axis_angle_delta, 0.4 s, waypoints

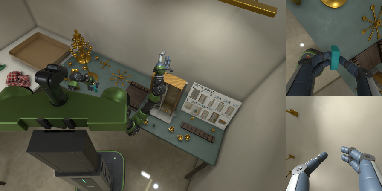R 499 -526 1446, 91 -38 16, -5 -51 -86, 33, tips 0 -25 145, 12 24 147, -12 24 147. L 574 20 979, 12 -18 -98, 40 -89 21, 16, tips 0 17 145, 12 -15 146, -12 -16 146. Base. Camera -377 -296 2276, 56 -7 -83, -3 -100 6

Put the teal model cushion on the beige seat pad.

right position: 0.1 0.5 0.1; rotation: -0.98 0.20 0.07 0.2; gripper: 3.3; thumb: 0.0 0.0 0.1; index: 0.0 0.0 0.0; middle: 0.0 0.1 0.0
left position: 0.1 0.3 0.0; rotation: -0.99 0.11 -0.01 0.2; gripper: 0.1; thumb: 0.0 -0.7 -0.2; index: 0.0 0.7 -0.3; middle: 0.0 0.5 -0.2
base: -0.7 -1.8 -0.5
